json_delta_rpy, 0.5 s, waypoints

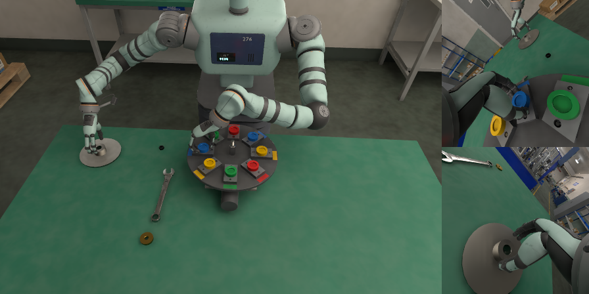R 374 -485 46, 0 0 -100, 100 1 0, 58, tips 12 4 105, 17 75 106, 3 75 105. L 427 -96 109, 0 0 -100, -34 94 0, 29, tips 13 -16 104, 18 -58 105, 3 -58 105. Base. Camera 1142 18 822, -71 -6 -70, -7 100 -1

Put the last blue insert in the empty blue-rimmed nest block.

{"right": {"position": {"x": 0.1, "y": -0.2, "z": -7.6}, "grip": 0.64, "thumb": {"thumb_x": 0.0, "thumb_y": 3.0, "thumb_z": 0.0}, "index": {"index_x": 0.0, "index_y": -3.0, "index_z": 0.0}, "middle": {"middle_x": 0.0, "middle_y": -5.0, "middle_z": 0.0}}, "left": {"position": {"x": 0.2, "y": 0.1, "z": -1.1}, "rotation": {"roll": 0.1, "pitch": 0.0, "yaw": 0.0}, "grip": 0.17, "thumb": {"thumb_x": 0.5, "thumb_y": -7.1, "thumb_z": -1.0}, "index": {"index_x": -0.2, "index_y": 4.6, "index_z": -1.1}, "middle": {"middle_x": -0.3, "middle_y": 1.7, "middle_z": -0.7}}}
